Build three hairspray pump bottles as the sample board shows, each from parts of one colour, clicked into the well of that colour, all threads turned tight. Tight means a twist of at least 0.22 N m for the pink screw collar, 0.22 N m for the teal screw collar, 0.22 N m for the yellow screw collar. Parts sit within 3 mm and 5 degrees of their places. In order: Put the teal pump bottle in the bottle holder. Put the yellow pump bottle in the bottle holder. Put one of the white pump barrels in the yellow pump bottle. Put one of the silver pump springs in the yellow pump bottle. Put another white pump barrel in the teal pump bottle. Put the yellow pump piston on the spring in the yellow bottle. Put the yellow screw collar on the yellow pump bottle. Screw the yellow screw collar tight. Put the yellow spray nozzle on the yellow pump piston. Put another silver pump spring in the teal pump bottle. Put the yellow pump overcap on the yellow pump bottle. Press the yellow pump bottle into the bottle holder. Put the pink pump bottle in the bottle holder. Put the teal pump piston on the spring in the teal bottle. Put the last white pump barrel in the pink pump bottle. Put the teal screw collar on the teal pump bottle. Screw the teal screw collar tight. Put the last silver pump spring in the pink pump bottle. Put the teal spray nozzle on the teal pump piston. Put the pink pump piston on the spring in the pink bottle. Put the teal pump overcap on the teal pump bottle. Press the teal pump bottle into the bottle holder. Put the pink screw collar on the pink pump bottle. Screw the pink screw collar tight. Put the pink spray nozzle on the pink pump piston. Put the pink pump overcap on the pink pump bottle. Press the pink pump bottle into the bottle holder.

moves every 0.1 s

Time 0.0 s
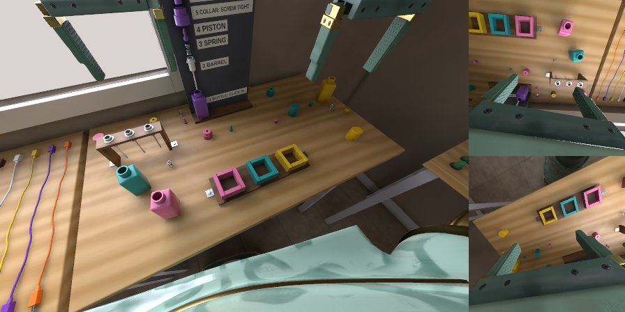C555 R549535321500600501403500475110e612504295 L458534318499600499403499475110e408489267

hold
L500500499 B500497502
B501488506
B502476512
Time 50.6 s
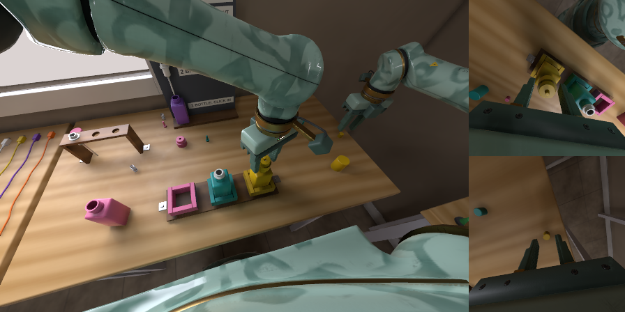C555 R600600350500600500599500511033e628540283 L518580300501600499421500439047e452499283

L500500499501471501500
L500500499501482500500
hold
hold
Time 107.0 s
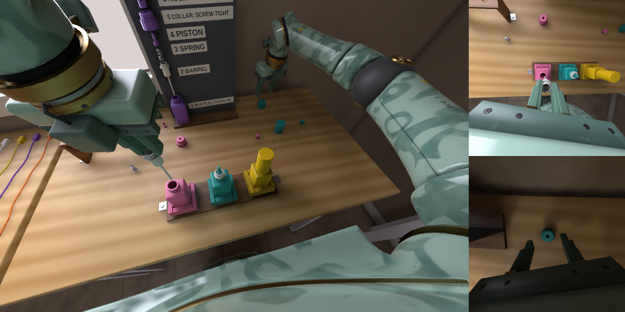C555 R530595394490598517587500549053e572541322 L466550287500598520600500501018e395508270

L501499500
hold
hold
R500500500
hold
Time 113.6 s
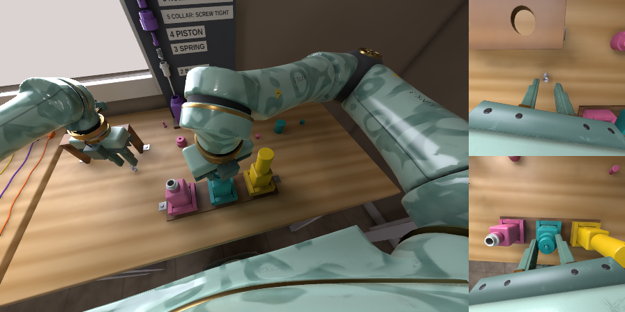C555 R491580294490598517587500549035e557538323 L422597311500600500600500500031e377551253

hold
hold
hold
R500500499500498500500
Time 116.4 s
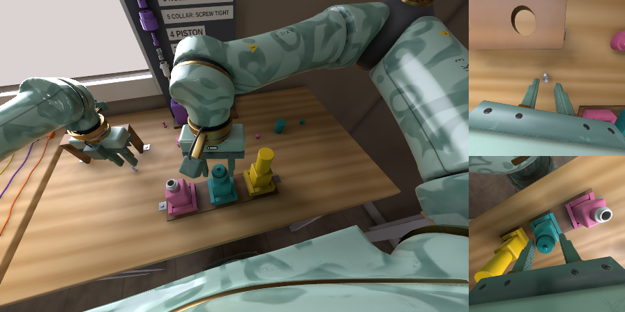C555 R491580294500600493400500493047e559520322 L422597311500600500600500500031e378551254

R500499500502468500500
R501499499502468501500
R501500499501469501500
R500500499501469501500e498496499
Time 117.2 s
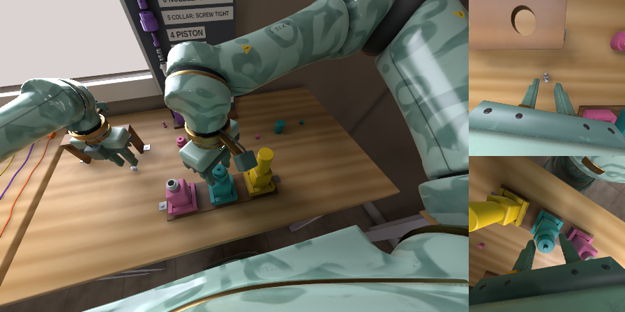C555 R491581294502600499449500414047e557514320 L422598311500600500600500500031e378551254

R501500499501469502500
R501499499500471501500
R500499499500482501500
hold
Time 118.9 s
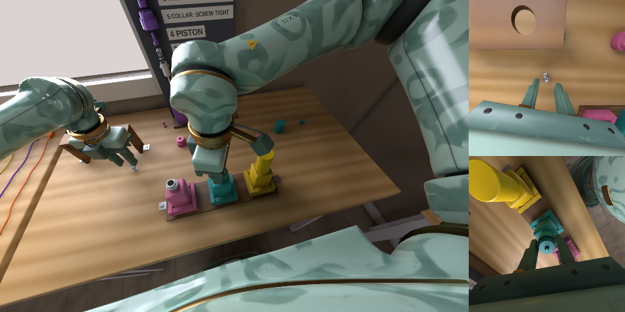C555 R491580294500600500487500401035e558510319 L422597311500600500600500500031e377551254

R500500500500504500500
R500501500500524500500
R500502500501545500500
R500504500501555500500
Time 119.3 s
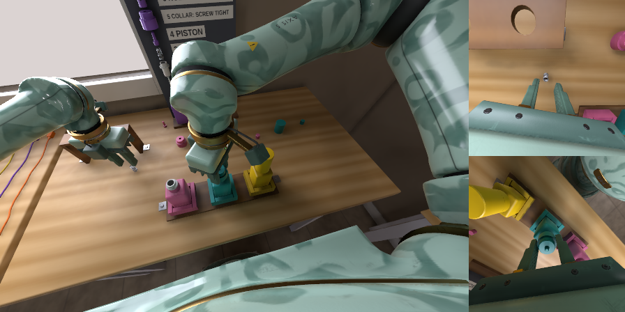C555 R491580294500600500454500411035e558512320 L422597311500600500600500500031e377551254

R500505500500557500500
R500505501500557499500
R500505501500558499500e500516504
R501505501500558499500e501518504
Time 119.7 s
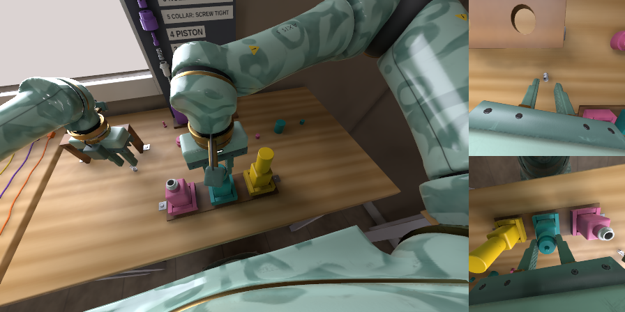C555 R491580294500600500403500477035e558517321 L422597311500600500600500500031e377551254

R501505501500557499500
R501505501500558499500
R501505501500558499500
R501505501500557499500
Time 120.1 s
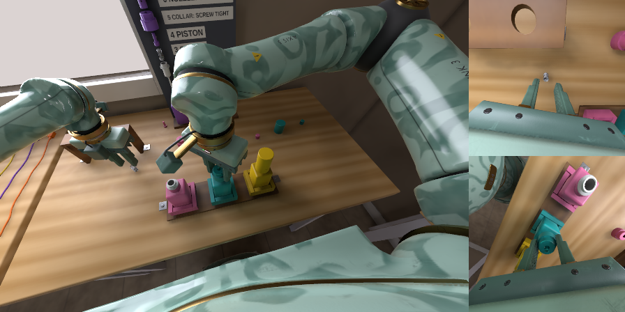C555 R491581294499600500419499559035e559522322 L422598311500600500600500500031e378551254

R501505501500557499500
R501505501500557499500e498519502
R501505500500557499500e498521502
R501505500500558499500
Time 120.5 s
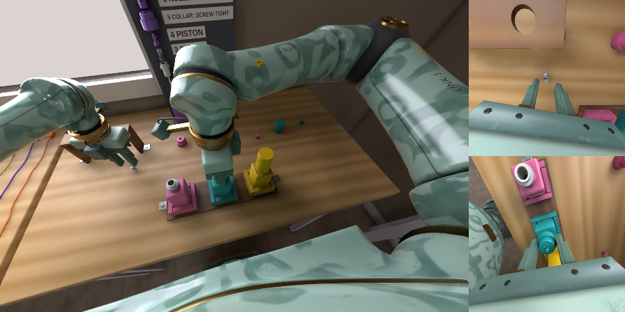C555 R491581294499600501491499600035e558529323 L422597311500600500600500500031e378551254

R501505500499558499500
R501505500499558499500
R501505500500557499500
R501505500500557499500e499522500
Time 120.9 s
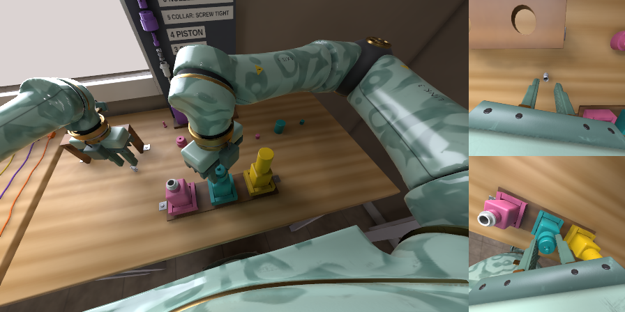C555 R491581294500600501570500571035e557535323 L422597311500600500600500500031e378551254

R501505500499557500500e497524498
R501505500500557500500e498522498
R501505500500557499500
R501505500499558500500e499514498
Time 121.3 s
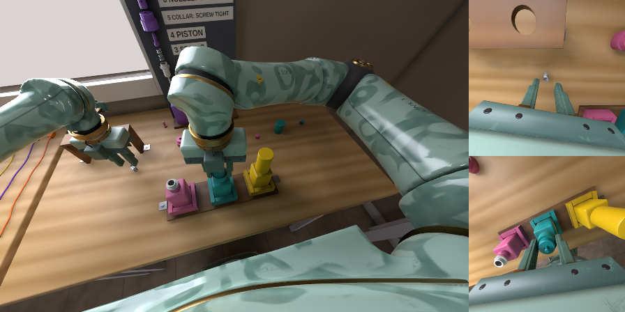C555 R491581294500600500600500494035e556543323 L422598311500600500600500500031e378551254

R501505500500557500500e499507499
R501505500500557499500e500503500
R501505500500558499500e501502500 L500500500
R501505500500558500500e500506499
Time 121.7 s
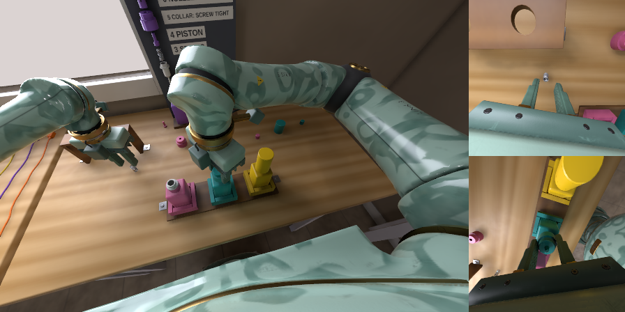C555 R491581294500600500561500420035e556544322 L422597311500600500600500500031e378551254

R501505500500557500500
R500505500500557499500
R500505500500554499500
R500503501500534500500
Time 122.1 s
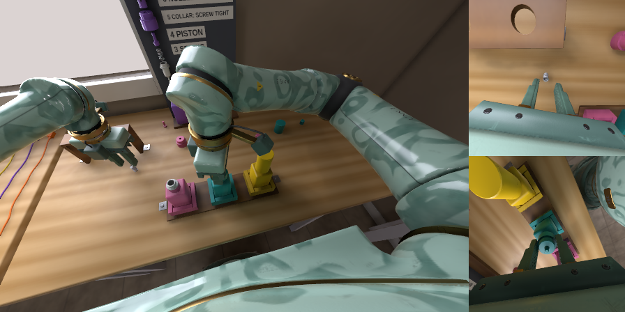C555 R491581294500600500482500402035e554549322 L422597311500600500600500500031e377551254

R500502501500513500512
hold
hold
hold
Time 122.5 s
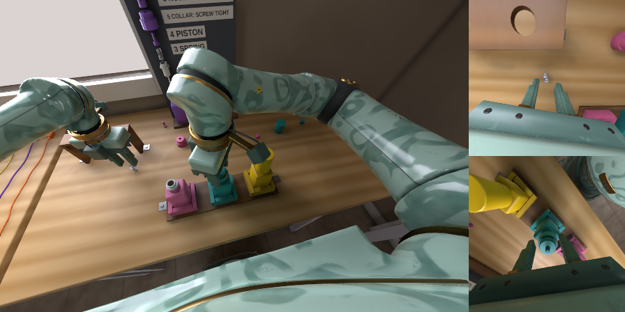C555 R491582294500600500471500404047e554550321 L422597311500600500600500500031e378551253

R501499499500496500500
R501499499500476500500
R500499500500455500500
R500499499500445500500
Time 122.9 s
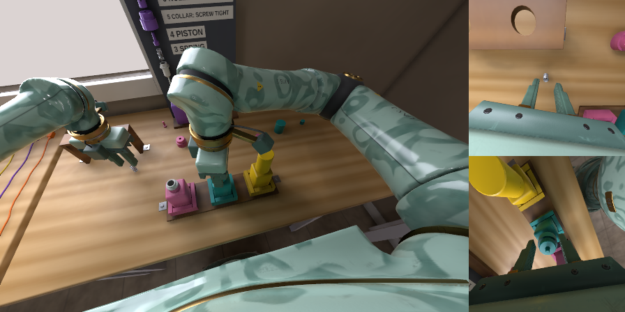C555 R491582294500600500506500400047e555547322 L422597311500600500600500500031e378551253

R500499499499444500500
R500499500499443500500
R501499500500444501500
R501499499500444501500e502486500
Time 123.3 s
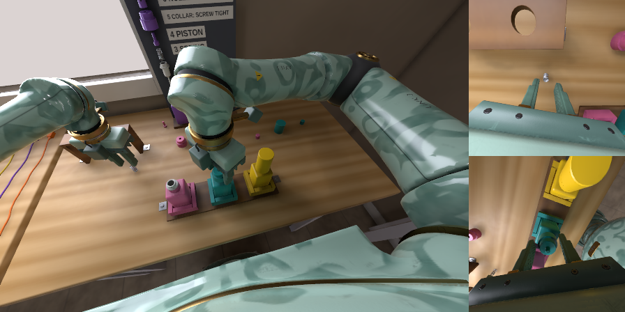C555 R491581294500600500579500439047e557538323 L422597311500600500600500500031e378551253

R500499499500443500500
R499499500500444500500
R500499500499444500500
R501499499499444500500
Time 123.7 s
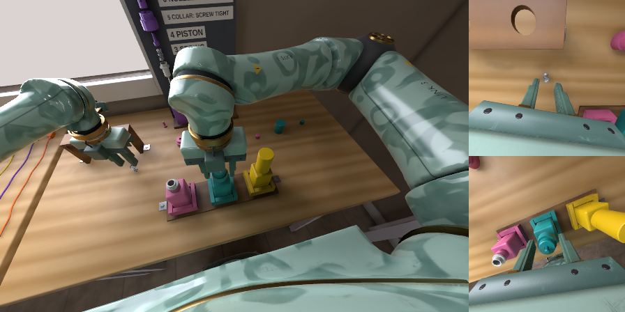C555 R491581294501600500598499520047e558532323 L422598311500600500600500500031e378551254

R501500499500444501500
R500500500500444501500
R500499500500443500500
R500499499499443500500
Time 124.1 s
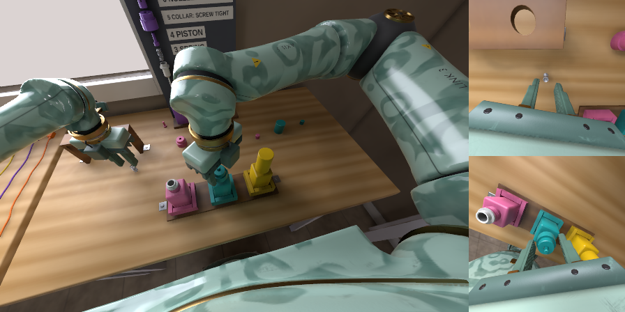C555 R491581294500600500549499587047e558524322 L422598311500600500600500500031e378551253

R500499499499443500500
R500500500500444501500
R500500500500444501500e502492499
R501499499500443500500
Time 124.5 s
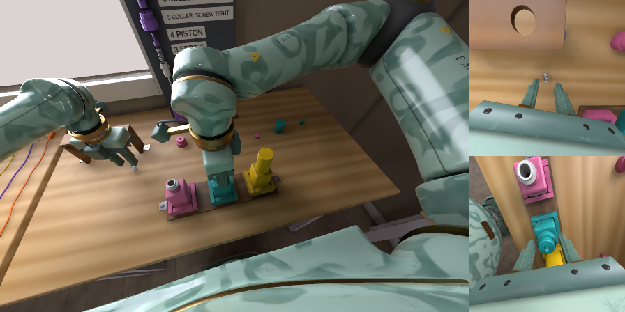C555 R491581294500600500465500594047e558519322 L422598311500600500600500500031e378551254

R501499499500444500500
R500499499499443500500
R500500500499443500500
R500500500500443500500
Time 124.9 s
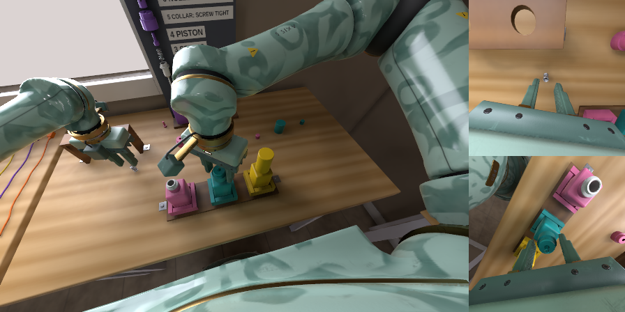C555 R491581294500600500406500535047e558514320 L422597311500600500600500500031e378551254

R500500499500444500500
R500499499500444500500
R500499500499443500500
R500499500499443500500
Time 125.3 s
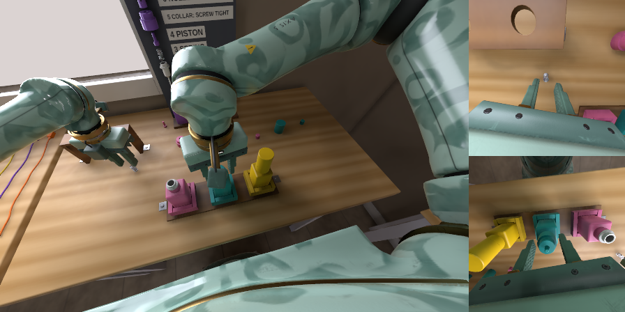C555 R491581294500600500412500453047e557510319 L422597311500600500600500500031e378551254

R500500500500443501500
R500500499500444501500
R501499499500448500500
R501500500500467500500
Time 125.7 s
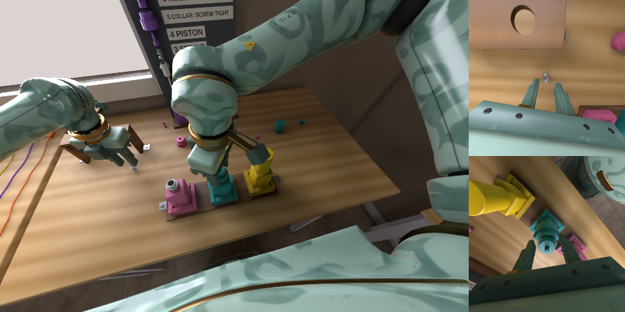C555 R491581294500600500476500403047e557507318 L422597311500600500600500500031e378551253

R500500500500488500500
hold
R500499499
hold
hold
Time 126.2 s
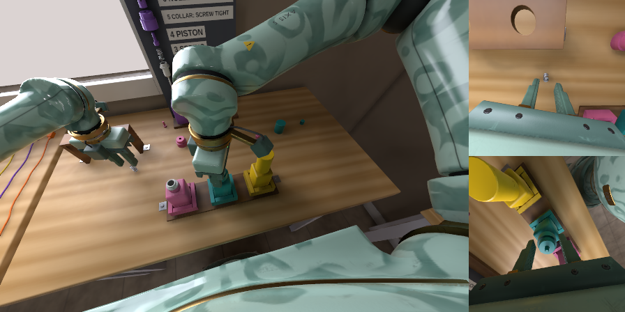C555 R491581294500600500486500401047e557507318 L422597311500600500600500500031e378551253

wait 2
R500499499500500500460
R500499499500500500460
R500500500500500500465
hold
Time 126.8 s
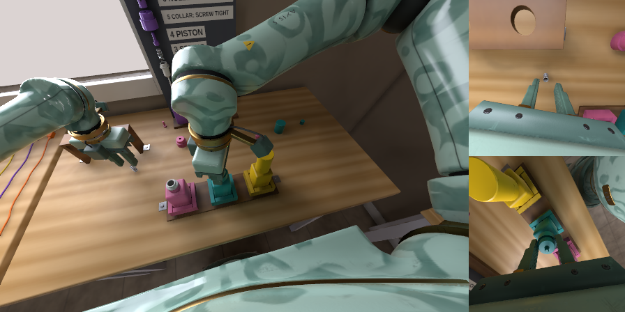C555 R491581294500600500486500401034e557507318 L422597311500600500600500500031e378551253

R500500500500513500500
R500502500500536500500
R500503500500551500500
R500504500500556500500
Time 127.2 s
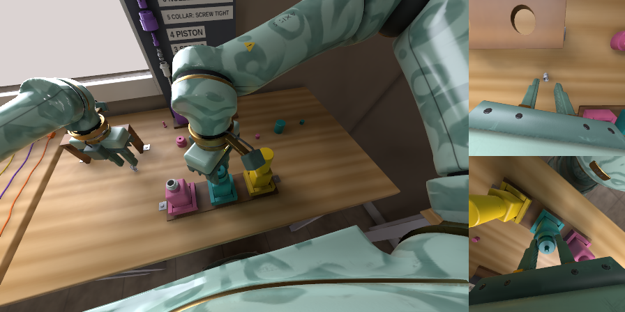C555 R491581294500600500444500417034e557508319 L422597311500600500600500500031e377551254

R500505500500557499500
R500505500500557499500e501514505
R500505500500557499500
R500505500500557499500
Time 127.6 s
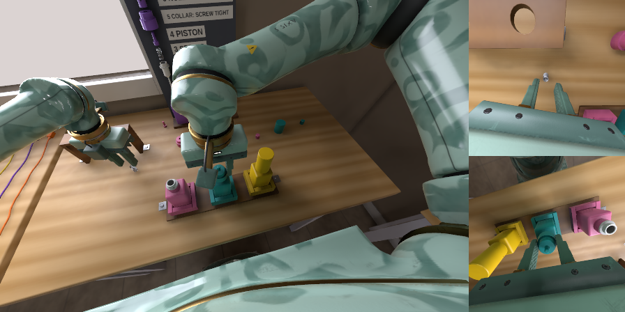C555 R491581294500600500401500488034e558512320 L422597311500600500600500500031e377551254

R500505500500557499500
R500505500500557499500
R500505500500557499500
R500505500500557499500
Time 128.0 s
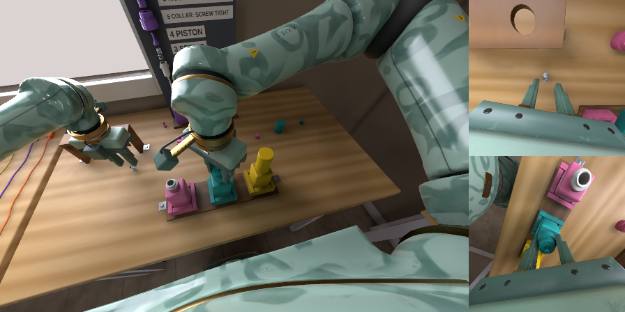C555 R491581294500600500426500568034e558516321 L422597311500600500600500500031e377551254

R501505500500557499500e499517503
R501505500500557499500e499519503
R500505500500557499500
R500505500500557499500
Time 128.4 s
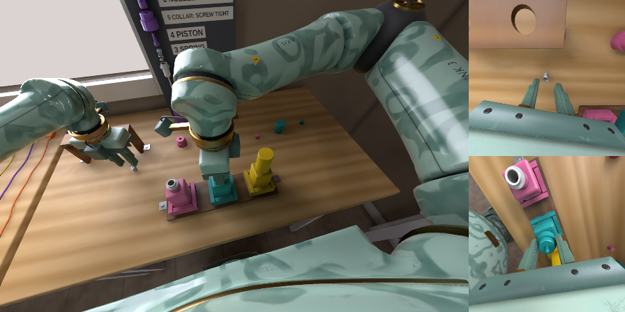C555 R491582294500600500503500600034e558523322 L422598311500600500600500500031e377551254

R500505500500557500500
R501505500500557500500
R501505500500557499500
R500505500500557499500
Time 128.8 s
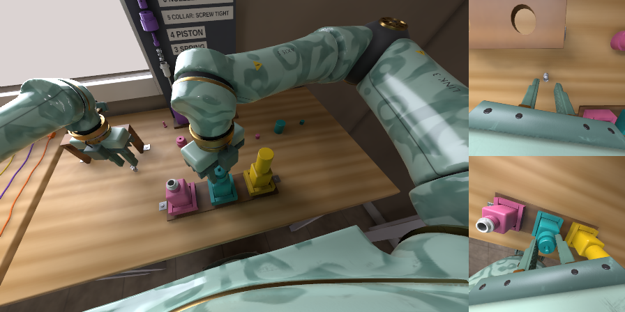C555 R491582294500600500577500564034e558529323 L422598311500600500600500500031e378551254

R500505500500558500500
R500505500500557499500e499522501
R501505500500557499500e498523500
R501505500500556500500
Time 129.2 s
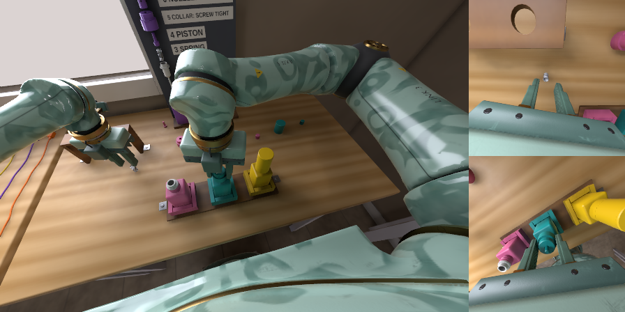C555 R491582294500600500598500483034e557536323 L422598311500600500600500500031e378551254

R500505500500557499500
R500505500500557499500
R500505500500557500500
R500505500500557500500
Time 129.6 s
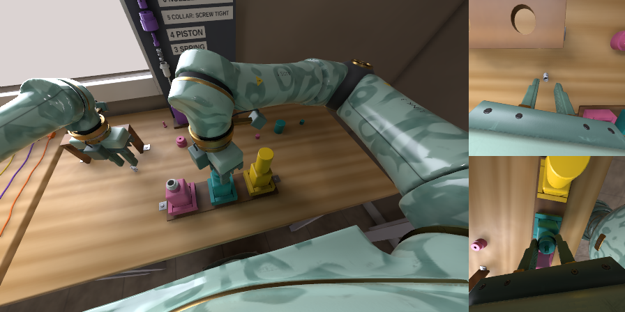C555 R491582294500600500551500414034e556543323 L422598311500600500600500500031e378551254

R500505500500557500500
R500505500500557500500
R500504500500545500500
R500503500500521500500
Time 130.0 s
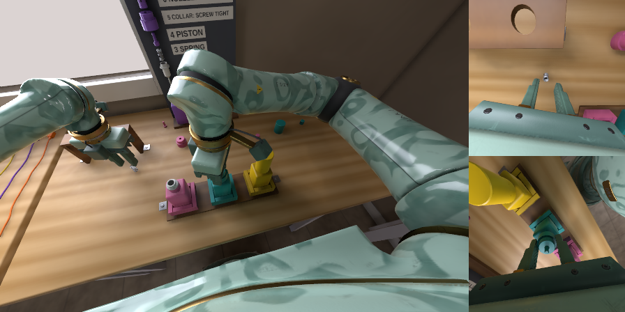C555 R491582294500600500475500403034e554550321 L422598311500600500600500500031e378551254

R500502500500505500513
hold
hold
R501500500500500500500
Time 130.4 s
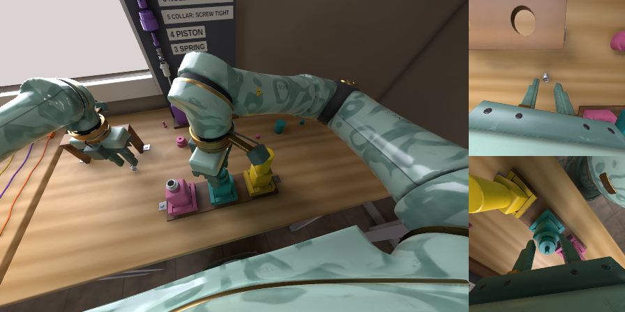C555 R491583294500600500471500404047e554551321 L422598311500600500600500500031e378551253

R501499500500487500500e500499500
R500499500500465500500
R500499499500449500500
R500499499500444500500
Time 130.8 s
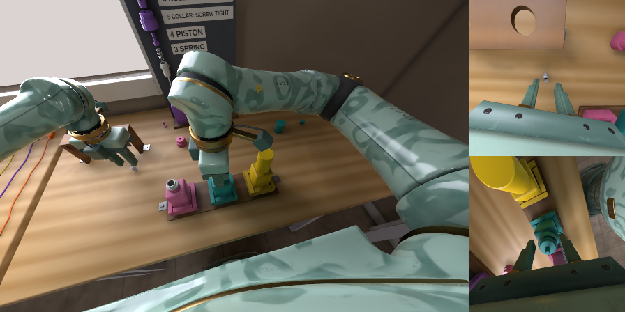C555 R491582294500600500516500401047e555547322 L422597311500600500600500500031e378551253

R500499499500444500500
R500499500499444500500
R500499500499444500500
R501499500500444501500
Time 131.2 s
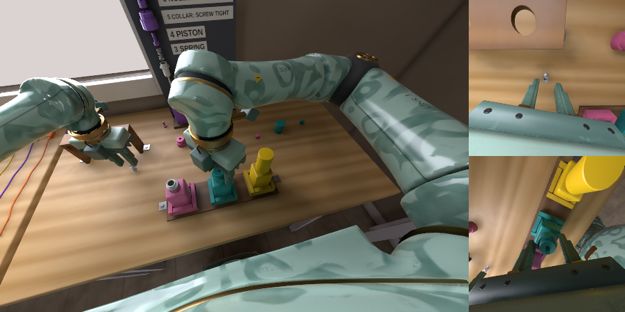C555 R491582294501600500585499447047e557539323 L422597311500600500600500500031e378551253

R501499499500443501500
R500499499500443500500e501486500
R500499500500444500500
R500499499499444500500
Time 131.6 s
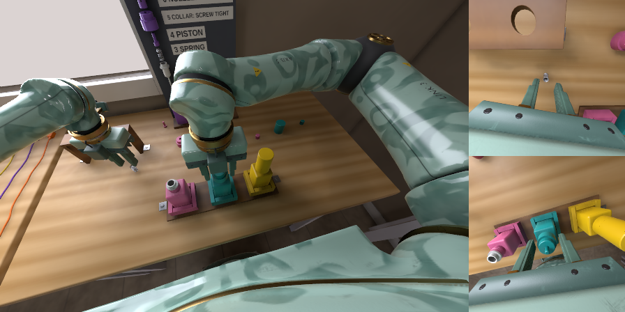C555 R491582294500600500595500530047e558532323 L422598311500600500600500500031e378551254

R500499499499444500500
R500499500500444501500
R500500500500443501500
R501500499500443500500
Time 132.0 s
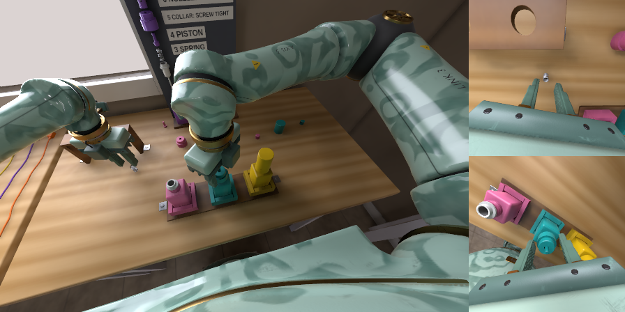C555 R491582294500600500540500592047e558525322 L422598311500600500600500500031e378551254

R500499499500444500500
R500499500499444500500
R500500500499444500500
R500500500500444501500
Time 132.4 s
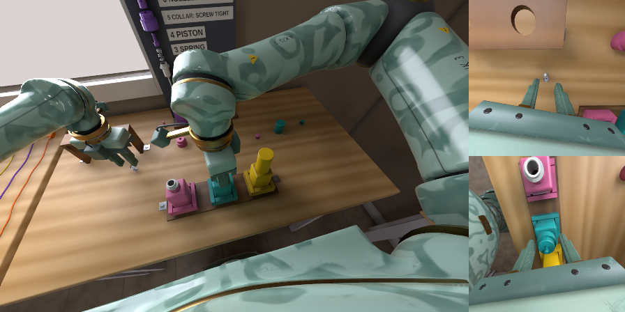C555 R491582294500600500457500590047e558519322 L422598311500600500600500500031e378551254

R500499499500444501500
R501499499500444500500
R500500499499444500500e499492498
R500500500499443500500
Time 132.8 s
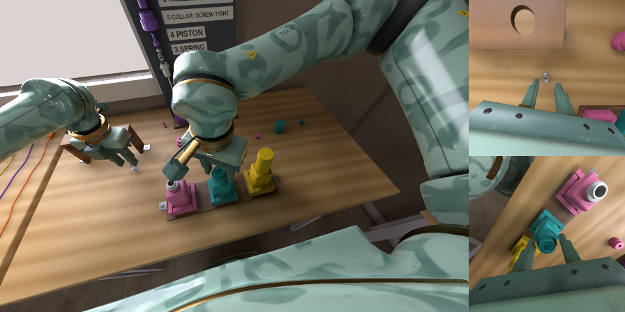C555 R491582294500600500404500527047e558514320 L422598311500600500600500500031e378551254

R500499500500444500500
R500499499500444500500
R500500499500443500500
R501500500500443500500
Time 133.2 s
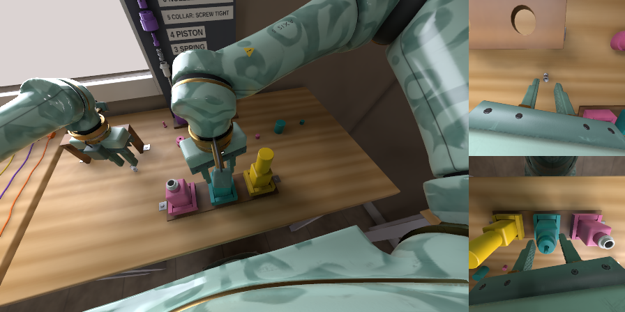C555 R491582294500600500417500445047e557510319 L422598311500600500600500500031e378551254

R501499500500444500500
R500499499499444500500
R500500499499457500500
R500500500500479500500
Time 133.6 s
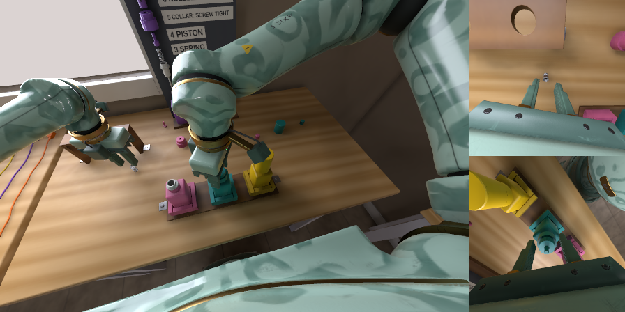C555 R491582294500600500480500402047e557507318 L422598311500600500600500500031e378551254

hold
hold
R500499499500501500460
R500499499500501500460
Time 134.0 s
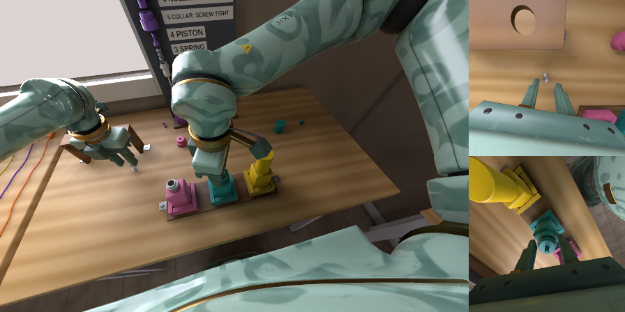C555 R491582294501600500485500401035e557507318 L422598311500600500600500500031e378551254

R500499500500500501465
hold
R500499500500504500500
R500501500500524500500
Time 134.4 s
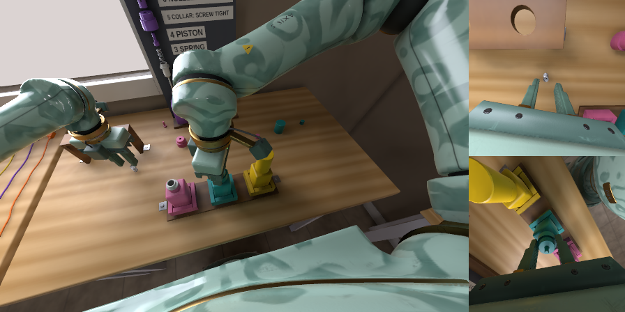C555 R491582294500600500482500402035e557507318 L422598311500600500600500500031e378551254

R501502500500545500500
R501503500500555500500
R501504500500557500500e500515504
R501504500500557499500
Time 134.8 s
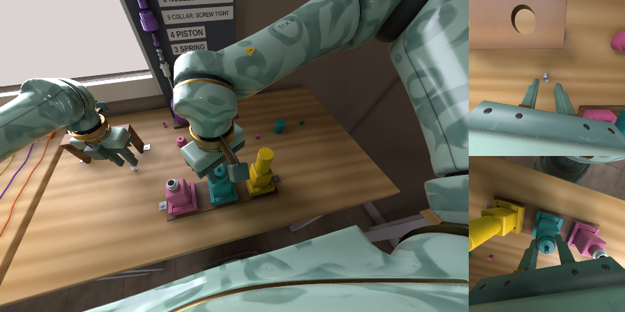C555 R491582294500600500420500440035e558510320 L422598311500600500600500500031e378551254

R501504500500558499500
R501504500500558499500
R501504500500557499500
R501504500500557499500
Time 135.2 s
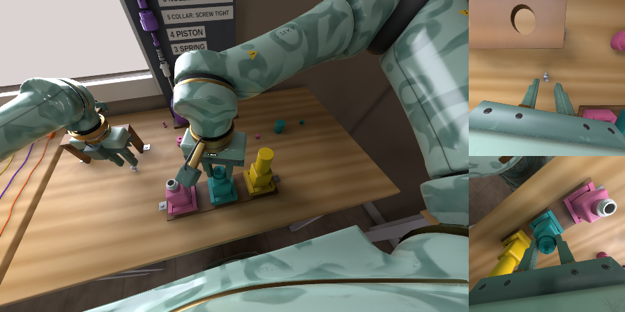C555 R491582294499600500402499521035e558515321 L422597311500600500600500500031e378551254

R501504500500557499500
R501504500500557499500
R501504500500557499500
R500504500500557499500e498517503
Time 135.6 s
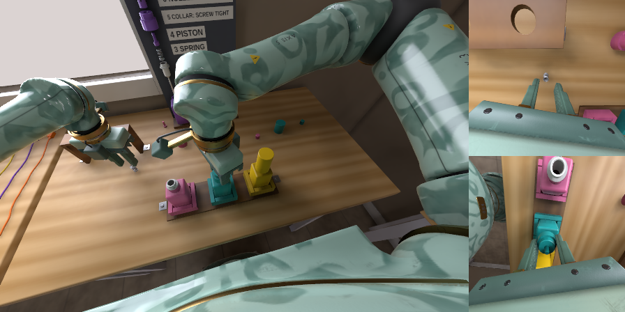C555 R491582294499600500451499587035e558519322 L422597311500600500600500500031e378551254

R500504500500558499500
R500504500499557499500
R500504500500557500500
R501504500500557500500
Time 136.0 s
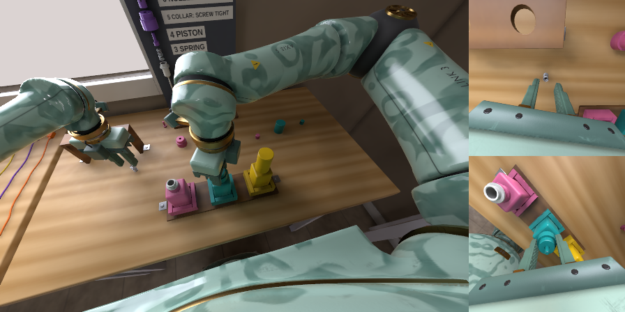C555 R491582294500600501534500594035e558525323 L422597311500600500600500500031e377551254

R501504500500557500500
R500504500500558500500
R500504500500558500500e499522501
R501504500500557500500e499523500
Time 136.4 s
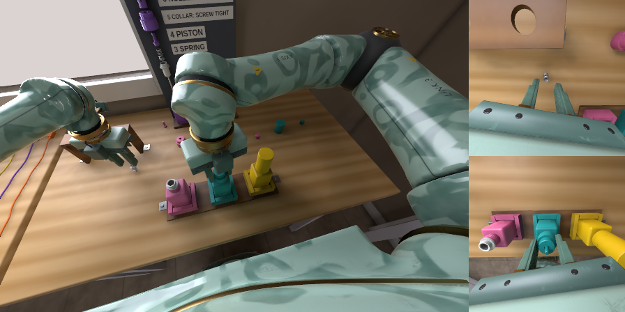C555 R491583294500600500594500535035e558532323 L422597311500600500600500500031e377551254

R501504500500557500500
R501504500500557499500
R501504500500557499500
R501504500500557500500
